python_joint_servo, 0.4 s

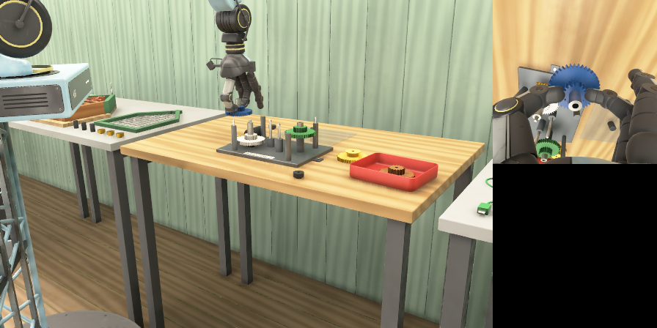R joints -26 39 8 109 -8 30 -12, 597 347 108, 2 3 -100, 63 78 4, 29, tips 0 -27 158, 30 95 176, 0 25 160, -30 95 176. Torso joints 544. Base. Camera 354 -1092 387, 17 94 -30, 98 -19 -3
arm.servo_j([-0.457, 0.683, 0.140, 1.900, -0.143, 0.531, -0.202])
arm.gripper.move(0.029)
arm.move_thumb(0.000, -0.027, 0.158)
arm.move_index(0.030, 0.095, 0.176)
arm.move_middle(0.000, 0.025, 0.160)
arm.move_ring(-0.030, 0.095, 0.176)
torso.move(0.544)
base.move(0.000, 0.000, 0.000)

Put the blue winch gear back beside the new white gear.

arm.servo_j([-0.306, 0.619, 0.166, 1.897, -0.133, 0.604, -0.333])
arm.gripper.move(0.014)
arm.move_thumb(0.000, -0.023, 0.156)
arm.move_index(0.030, 0.096, 0.176)
arm.move_middle(0.000, 0.018, 0.156)
base.move(0.000, 0.000, 0.001)
